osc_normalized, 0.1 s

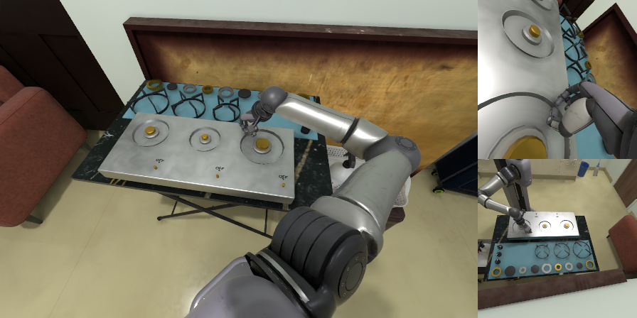R 437 -374 786, -13 0 -99, 99 0 -13, 1, tips 15 31 90, 16 50 92, 6 38 52, -8 36 47. Base. Head -40 55. Camera 105 -49 1293, 44 -37 -82, -64 -77 0

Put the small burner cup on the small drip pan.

[0.000, -0.002, 0.058, 0.000, 0.000, 0.000, 0.97, 0.000, 0.000, 0.000, 0.000, 0.000, 0.000, 0.000, -0.006, 0.026, 0.000, -0.004, 0.017, 0.000, 0.000, 0.000, 0.000, 0.000]
